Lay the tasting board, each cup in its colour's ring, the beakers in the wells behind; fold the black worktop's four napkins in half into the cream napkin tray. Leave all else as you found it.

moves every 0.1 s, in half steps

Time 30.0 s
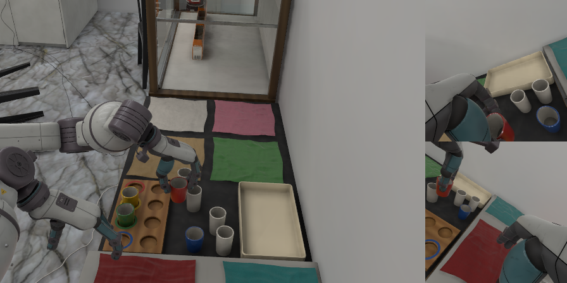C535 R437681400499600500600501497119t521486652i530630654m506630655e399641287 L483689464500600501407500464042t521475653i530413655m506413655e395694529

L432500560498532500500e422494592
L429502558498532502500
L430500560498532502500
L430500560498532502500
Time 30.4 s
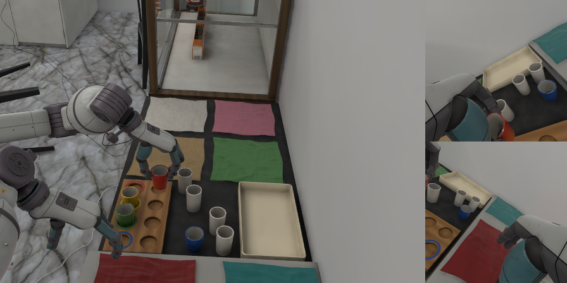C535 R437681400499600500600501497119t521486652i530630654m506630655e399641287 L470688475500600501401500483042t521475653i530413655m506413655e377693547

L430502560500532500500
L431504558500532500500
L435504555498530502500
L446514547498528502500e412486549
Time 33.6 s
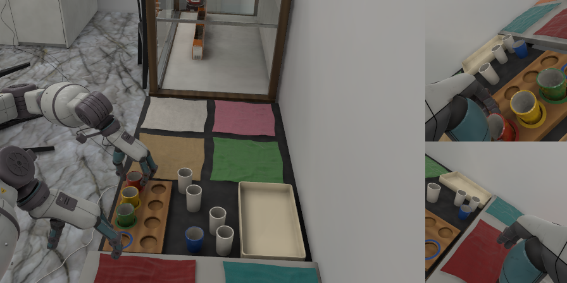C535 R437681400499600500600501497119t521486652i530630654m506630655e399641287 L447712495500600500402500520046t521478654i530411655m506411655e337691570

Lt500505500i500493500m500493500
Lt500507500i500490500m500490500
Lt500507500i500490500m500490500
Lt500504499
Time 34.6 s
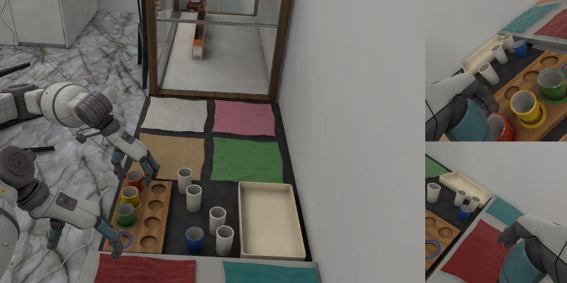C535 R437681400499600500600501497119t521486652i530630654m506630655e399641287 L447712495500600500402500520067t521486653i530398655m506398655e337691570

L498472500
L500456500
L502444498
L510438488500504502500
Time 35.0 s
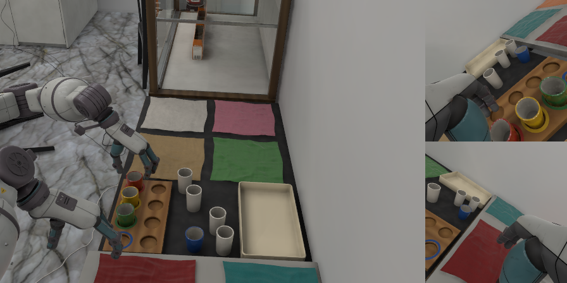C535 R437681400499600500600501497119t521486652i530630654m506630655e399641287 L447703495500600500402500520067t521486653i530398655m506398655e339690570

L522440478500508500500
L539462458500516500500
L552484441500524500500
L560498432500528500500
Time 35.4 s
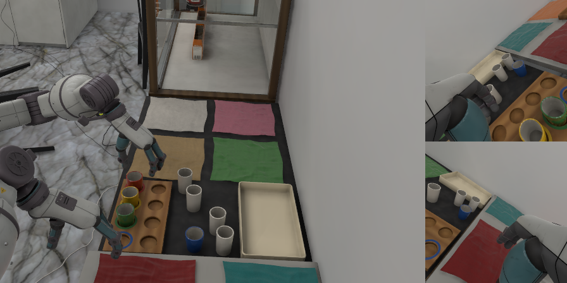C535 R436681400499600500600501497119t521486652i530630654m506630655e399641287 L455695487500600500405500531067t521486653i530398655m506398655e355694562

L564500429500530500500
L564500429500528500500
L562500429500528500500
L562500429500528498500
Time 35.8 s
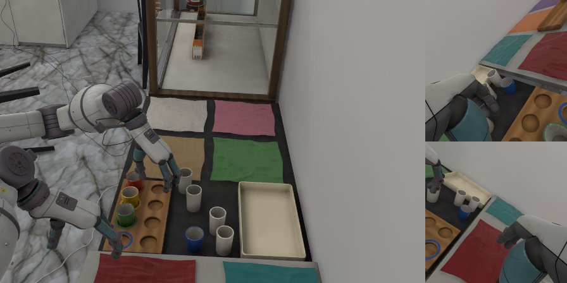C535 R437681400499600500600501497119t521486652i530630654m506630655e399641287 L468695472499600500414499551067t521486653i530398655m506398655e373699548

L564500429500528498500
L564500429500528498500
L562500429500528498500
L562500429500528498500
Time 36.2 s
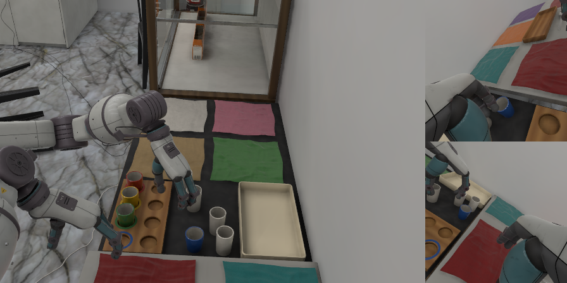C535 R437681400499600500600501497119t521486652i530630654m506630655e399641287 L482695456499600500426500568067t521486653i530398655m506398655e389699534

L560500432500526498500
L552500441500526498500
L540506454500526498500
L532516465500516498500
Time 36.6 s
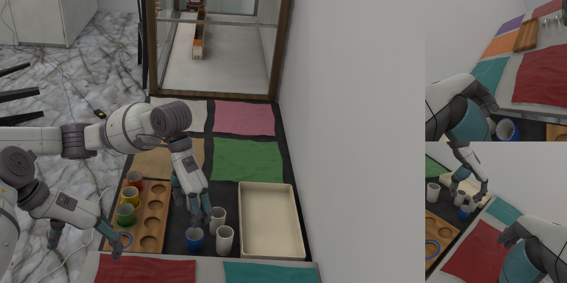C535 R437681400499600500600501497119t521486652i530630654m506630655e399641287 L493695443500600500442500581067t521486653i530398655m506398655e400697520

L525526473
L514528485500500500500
L505522493
L502512500e497500507
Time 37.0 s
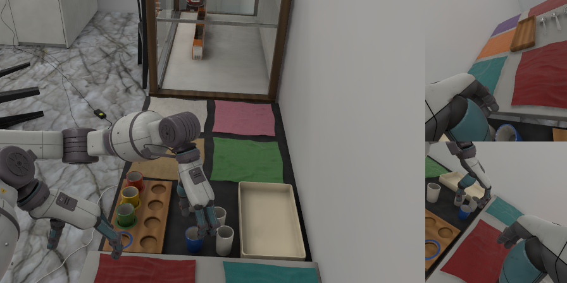C535 R437681400499600500600501497119t521486652i530630654m506630655e399641287 L497701440499600500443500582067t521486653i530398655m506398655e402698516

L500504500e497498507
hold
hold
L500510500
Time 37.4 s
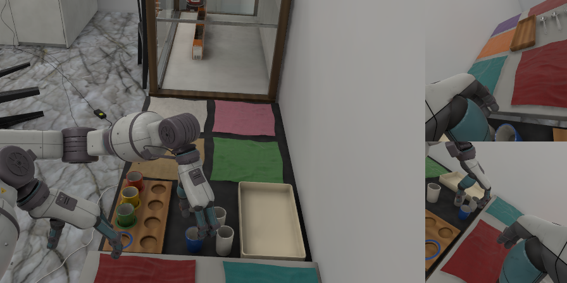C535 R437681400499600500600501497119t521486652i530630654m506630655e399641287 L497701440500600500443500582067t521486653i530398655m506398655e401698517

L500522500
L498534502
L498540502
L498542500
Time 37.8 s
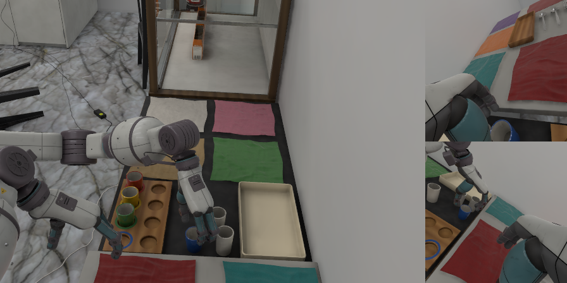C535 R437681400499600500600501497119t521486652i530630654m506630655e399641287 L497707440500600500443500582067t521486653i530398655m506398655e400702517

L500538500
L500530500
L500520500
L498510500
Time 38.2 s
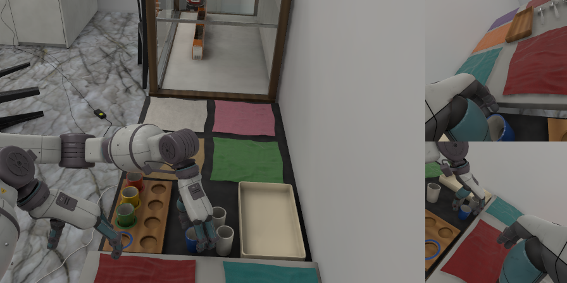C535 R437681400499600500600501497119t521486652i530630654m506630655e399641287 L497714440500600500443500582067t521486653i530398655m506398655e398705517

hold
hold
hold
Lt500495500i500503499m500504499
Lt500493500i500504499m500506499
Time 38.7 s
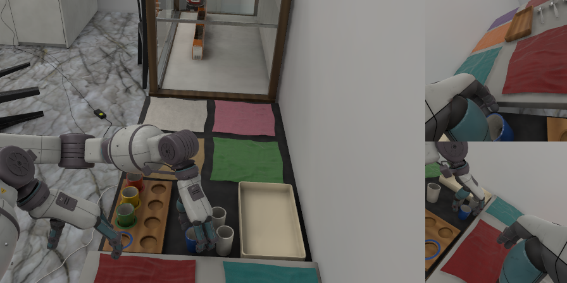C535 R437681400499600500600501497119t521486652i530630654m506630655e399641287 L496714440500600500443500582063t521484653i530400654m506401654e398705518

Li500505500m500505500
Lt500496500i500505500m500505500
Lt500497500i500505500m500505500
Lt500497500i500505500m500505500
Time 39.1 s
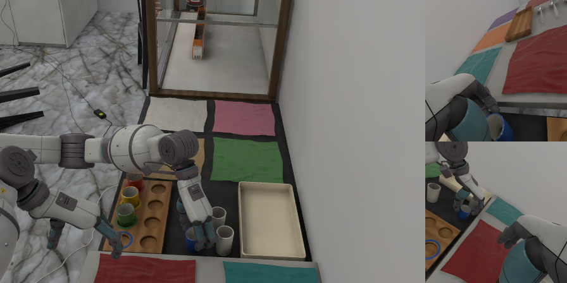C535 R437681400499600500600501497119t521486652i530630654m506630655e399641287 L496714440500600500443500582051t521478653i530406654m506407654e398705518

Lt500497500i500504500m500505500
Lt500496500i500504500m500505500
Li500504500m500505500
Lt500501500i500504500m500501500
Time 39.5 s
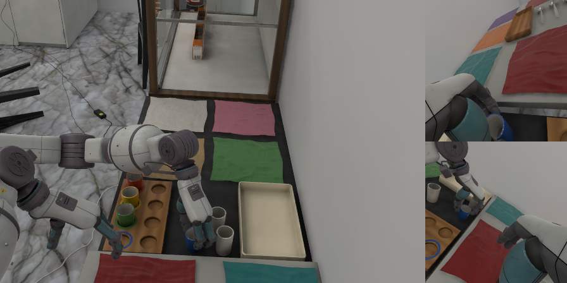C535 R437681400499600500600501497119t521486652i530630654m506630655e399641287 L496714440500600500443500582044t522476653i530412654m506412655e398705518

Li500504500m500499500
Li500504500
Lt500499500i500499500m500501500
Lt500495500i500501500m500502500
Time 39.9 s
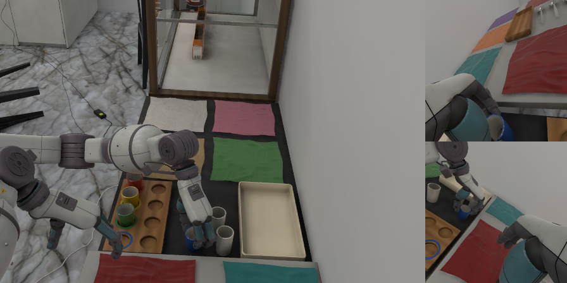C535 R437681400499600500600501497119t521486652i530630654m506630655e399641287 L496714440500600500443500582044t521477653i530413654m506412655e398705518

Lt501491499i500503499m500503499
Lt501490499i500505499m500503499
Li500505499
Lt500491499i500506499m500504499
Lm500505499
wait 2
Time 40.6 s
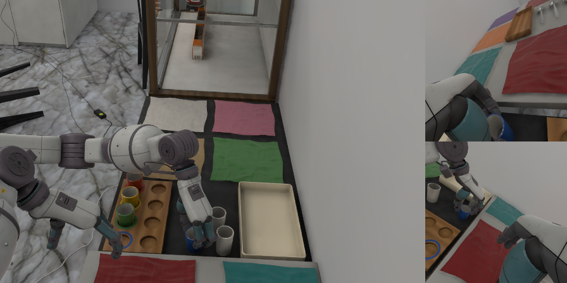C535 R437681400499600500600501497119t521486652i530630654m506630655e399641287 L496714440500600500443500582041t522475653i530414654m505413654e398705518

L500490500
L500478500
L500462500
L498450500
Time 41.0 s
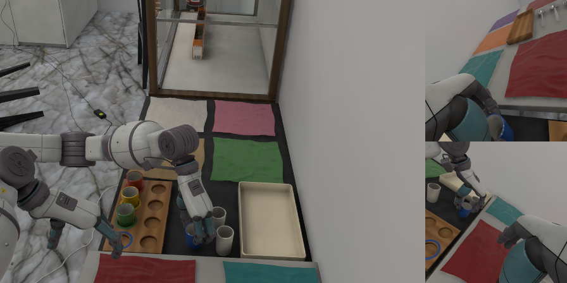C535 R437681400499600500600501497119t521486652i530630654m506630655e399641287 L496709440500600500443500582041t522475653i530414654m505413654e399703517

L486442501500498500500
L467446500500494500500
L443466500500486500500
L423486500500480500500
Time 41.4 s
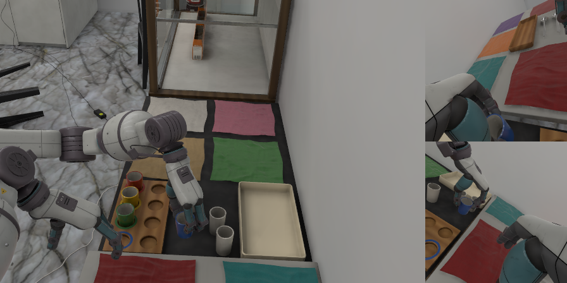C535 R437681400499600500600501497119t521486652i530630654m506630655e399641287 L488700440500600500437500578041t522475653i530414654m505413654e398700521

L413500500500478500500e457516551
L413500500500480500500e456512549
L413500500500480502500e459512544
L413500500498480502500
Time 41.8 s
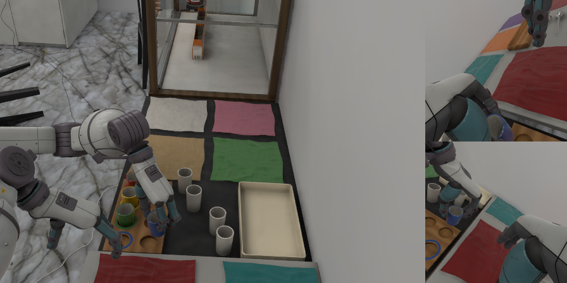C535 R437681400499600500600501497119t521486652i530630654m506630655e399641287 L469700440501600500426500567041t522475653i530414654m505413654e389704531

L413502500498480502500
L415500502500480502500
L425506502500480502500
L437514500500480502500
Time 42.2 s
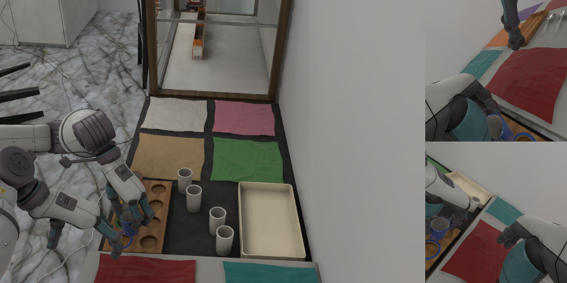C535 R437681400499600500600501497119t521486652i530630654m506630655e399641287 L451701440501600500417501555041t522475653i530414654m505413654e381706538

L455526498
L471532499
L486530501500500502500
L494524501
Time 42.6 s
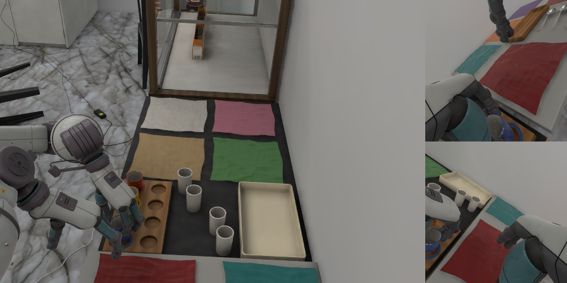C535 R437681400499600500600501497119t521486652i530630654m506630655e399641287 L446707440500600500415500552041t522475653i530414654m505413654e376709541

hold
L500504500
hold
hold
L502504498
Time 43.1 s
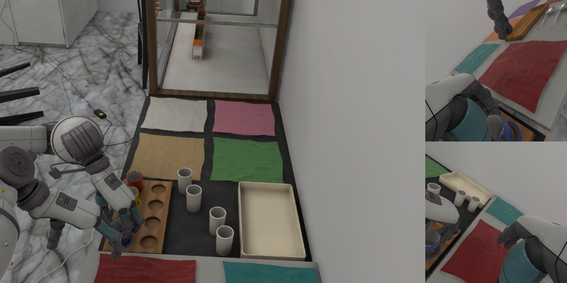C535 R437681400499600500600501497119t521486652i530630654m506630655e399641287 L446708440500600500415500552041t522475653i530414654m505413654e375710541

L502510498
L502514498
L500514500
L500514500
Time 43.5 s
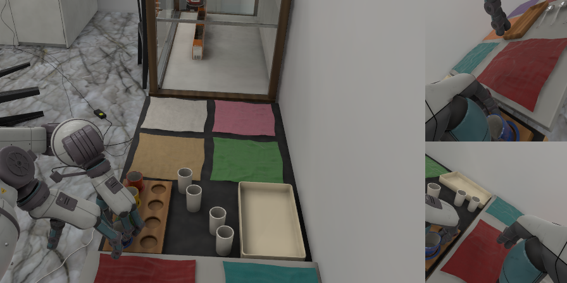C535 R437681400499600500600501497119t521486652i530630654m506630655e399641287 L446711440500600500415500552041t522475653i530414654m505413654e374711541

L500512500
hold
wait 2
L500500500t500495499i500503499m500502499
Lt500501500i500501500m500501500
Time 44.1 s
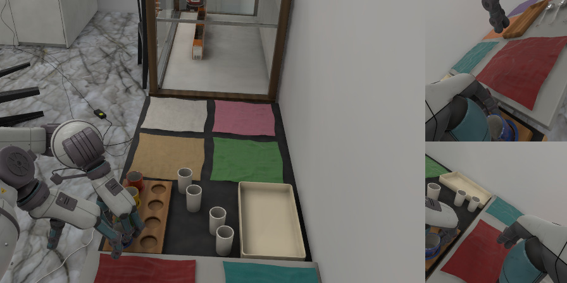C535 R437681400499600500600501497119t521486652i530630654m506630655e399641287 L446712440500600500415500552041t521476653i530414654m505413654e374711541

Li500499500m500499500
hold
Lt500501500i500498500m500498500
hold
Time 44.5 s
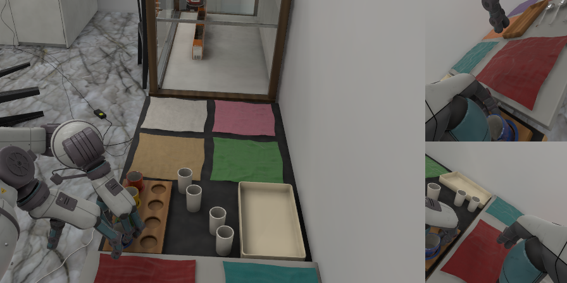C535 R437681400499600500600501497119t521486652i530630654m506630655e399641287 L446712440500600500415500552045t521477653i530413654m505411655e374711541

Lt500505500i500495500m500495500
Lt500507500i500491500m500491500
Lt500509500i500488500m500489500
Lt500505500i500491500m501492500
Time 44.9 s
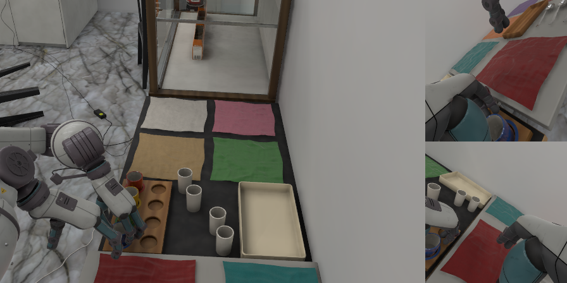C535 R437681400499600500600501497119t521486652i530630654m506630655e399641287 L446712440500600500415500552064t521485654i530402654m505401655e374711541

hold
hold
hold
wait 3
L500488500t500498500i500501500m500501500
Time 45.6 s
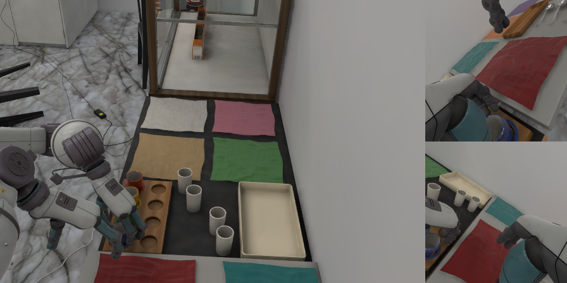C535 R437681400499600500600501497119t521486652i530630654m506630655e399641287 L446712440500600500415500552067t521486654i530399654m506399655e374711541

L500474500
L500458500t500499500
L500448502
L506438511
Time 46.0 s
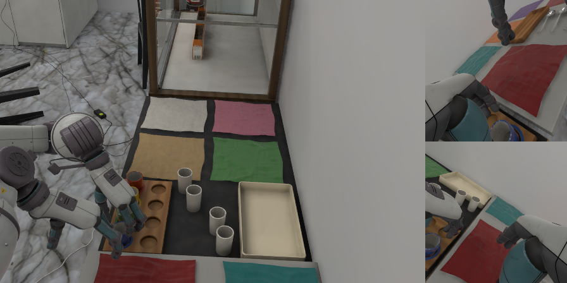C535 R437681400499600500600501497119t521486652i530630654m506630655e399641287 L446702440500600500415500552065t521485653i530400654m506399655e377708540

L517436523
L531456545500498500500
L544482563500496500500
L550496572e477484529
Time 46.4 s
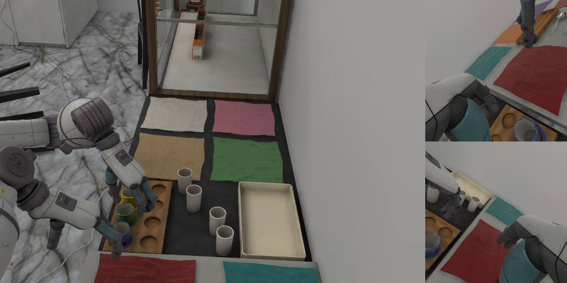C535 R437681400499600500600501497119t521486652i530630654m506630655e399641287 L454695451500600500414500551065t521485653i530400654m506399655e378703542

L550500572500496500500e477484527
L550500572
L550502572
L550500572500496500500
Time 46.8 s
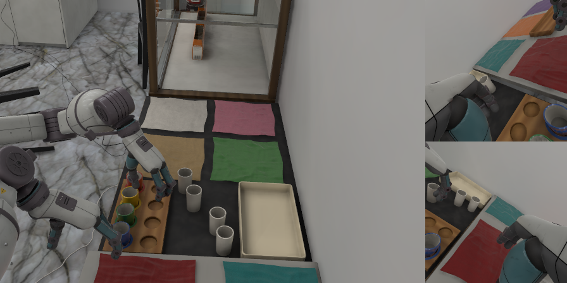C535 R437681400499600500600501497119t521486652i530630654m506630655e399641287 L464695466499600500413500550065t521485653i530400654m506399655e374700547

L550500572
L550500572502496498500
L550500572502496498500
L550500572
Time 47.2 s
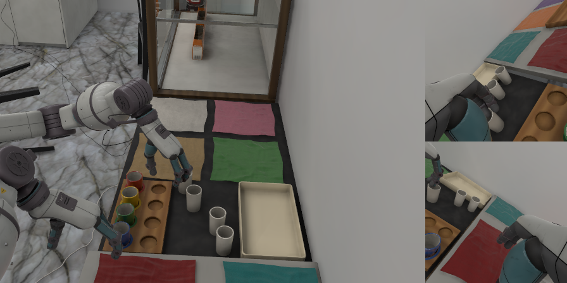C535 R437681400499600500600501497119t521486652i530630654m506630655e399641287 L475695482500600500412500547065t521485653i530400654m506399655e372698549

L550500570500498500500
L547502566500496500500
L544504561
L535510548502496498500
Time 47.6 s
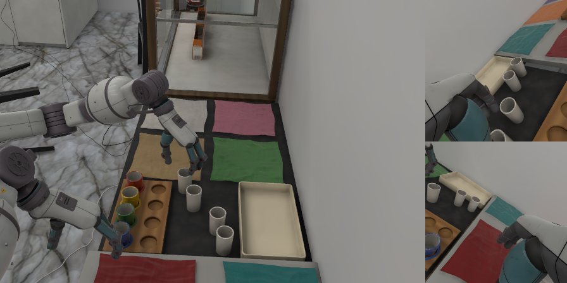C535 R437681400499600500600501497119t521486652i530630654m506630655e399641287 L485695495499600499411500545065t521485653i530400654m506399655e373696549

L525518534
L514522520
L505520507
L500514502
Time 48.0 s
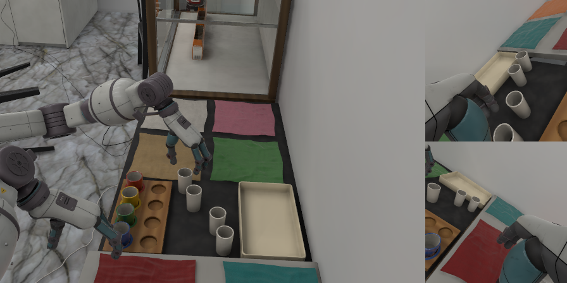C535 R437681400499600500600501497119t521486652i530630654m506630655e399641287 L488700499500600500410500544065t521485653i530400654m506399655e373697549

hold
hold
hold
L500508500
L498516500
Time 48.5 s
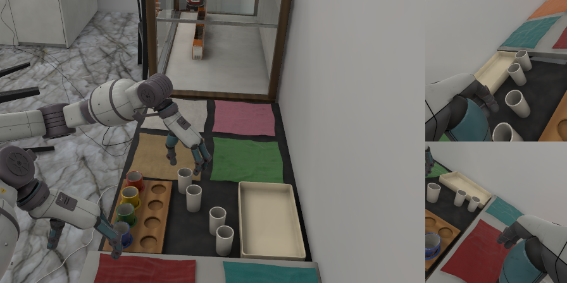C535 R437681400499600500600501497119t521486652i530630654m506630655e399640287 L488700499500600500410500544065t521485653i530400654m506399655e372698550

L498526500
L498530500
L498534500
L498532502
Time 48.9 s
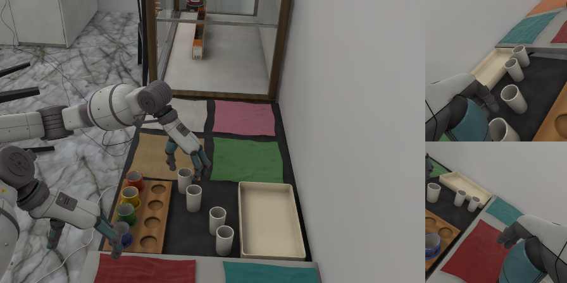C535 R437681400499600500600501497119t521486652i530630654m506630655e399641287 L487707499500600500410500544065t521485653i530400654m506399655e370700550

L498524502
L498516500e493500505
L500508500
hold
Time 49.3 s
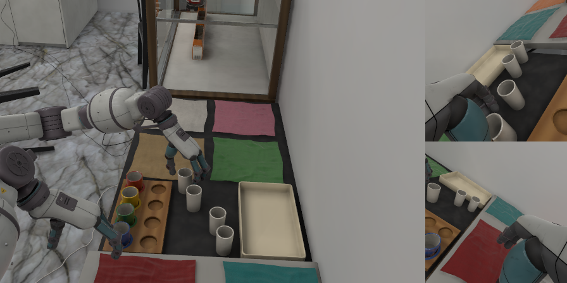C535 R437681400499600500600501497119t521486652i530630654m506630655e399641287 L487711499500600500410500544065t521485653i530400654m506399655e368701551

hold
hold
Lt500497500i500504500m500504500
Lt500495500i500505500m500505500
Li500505500m500505500
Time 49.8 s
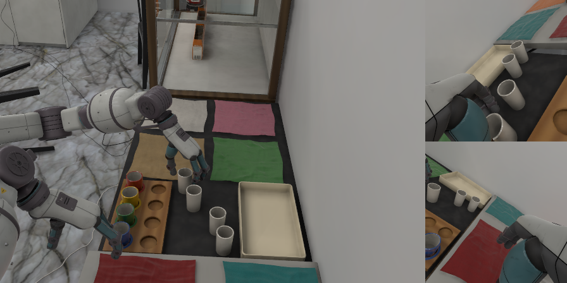C535 R437681400499600500600501497119t521486652i530630654m506630655e399641287 L487711499500600500410500544057t521481654i530404654m506404655e368701551

Lt500496500i500505500m500505500
Lt500496500i500505500m500505500
Lt500496500i500505500m500505500
Lt500496500i500505500m500505500
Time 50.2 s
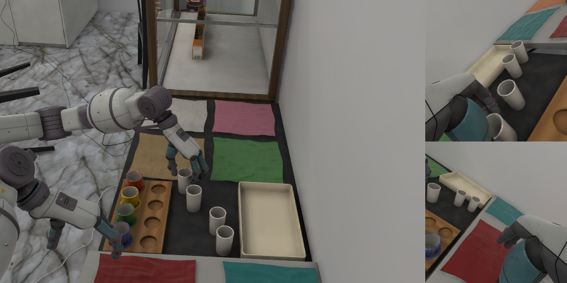C535 R437681400499600500600501497119t521486652i530630654m506630655e399641287 L487711499500600500410500544047t521477654i530410654m506410655e368701551

Lt500495500i500504500m500505500
Lt500495500i500504500m500505500
Lt500495500i500504500m500505500
Lt500499499i500499500m500501499
Lt500495499i500501500m500501499
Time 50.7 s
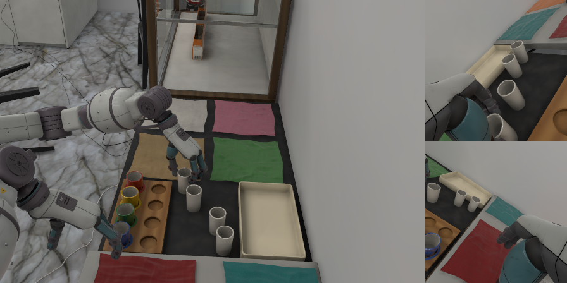C535 R437681400499600500600501497119t521486652i530630654m506630655e399641287 L487711499500600500410500544040t522474654i530413655m506414655e368701551

Lt500491498i500504499m500502499
Lt500489498i500506499m500504499
hold
Li500506499m500505499
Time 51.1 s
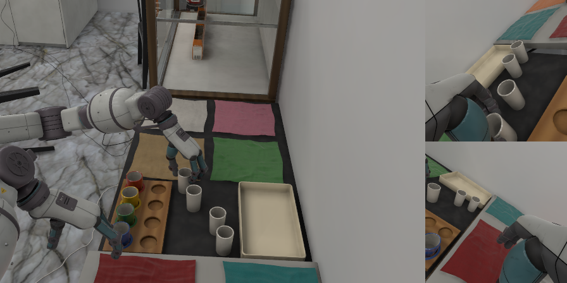C535 R437681400499600500600501497119t521486652i530630654m506630655e399641287 L487711499500600500410500544038t521472653i530414654m506413655e368701551

hold
hold
L500488500
L498476500
L498460498
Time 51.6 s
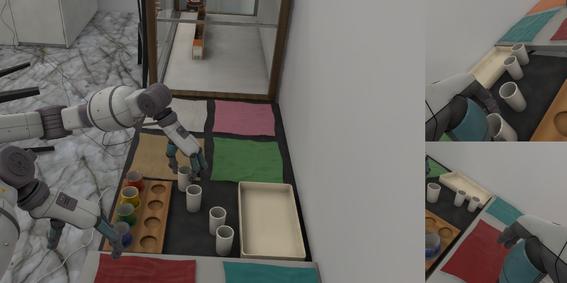C535 R437681400499600500600501497119t521486652i530630654m506630655e399641287 L487707500500600500410500544038t521472653i530414655m506414655e369700551

L491452498500502500500
L468456492500508500500
L443470486500514500500
L428488485500520500500
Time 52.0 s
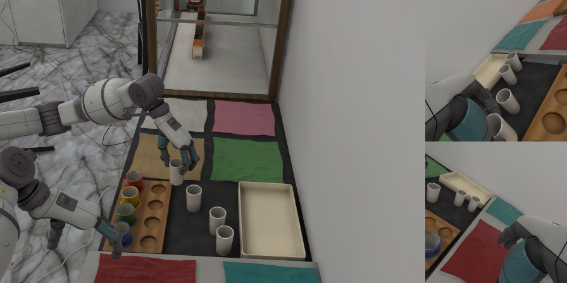C535 R437681400499600500600501497119t521486652i530630654m506630655e399641287 L478699497501600500414501551038t521472653i530414655m506414655e367697553

L428500485500520502500
L440512485498516502500
L455516488498510502500
L474522493
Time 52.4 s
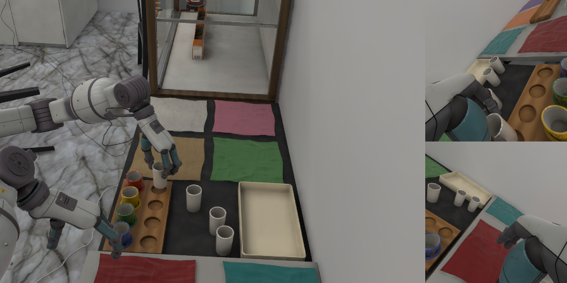C535 R437681400499600500600501497119t521486652i530630654m506630655e399641287 L467702495500600500419500559038t521472653i530414655m506414655e359698558

L489520498
L496512501
hold
L500500500
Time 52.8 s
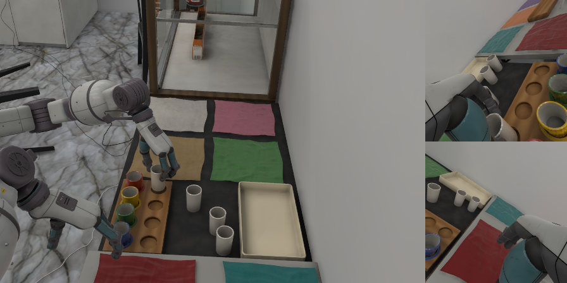C535 R437681400499600500600501497119t521486652i530630654m506630655e399641287 L466704495500600500419500559038t521472653i530414655m506414655e357698559

hold
hold
L502504498
L502510498
L500514498
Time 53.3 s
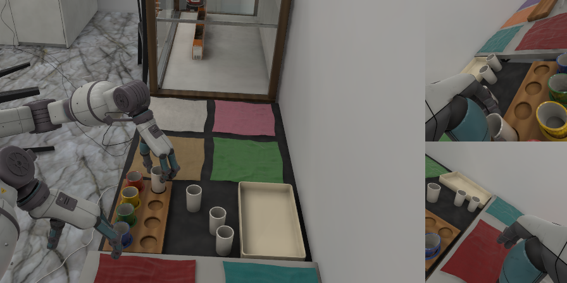C535 R437681400499600500600501497119t521486652i530630654m506630655e399641287 L466706494499600500419500559038t521472653i530414655m506414655e357699559

L500514500
L500512500
L500512500
hold
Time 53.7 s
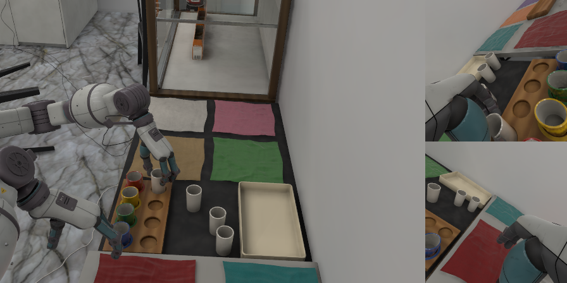C535 R437681400499600500600501497119t521486652i530630654m506630655e399641287 L466708494500600500419500559038t521472653i530414655m506414655e356700559

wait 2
Lt501493499i500504499m500504499
Lt500498500i500501500m500501500
Lt500501500i500499500m500499500
hold
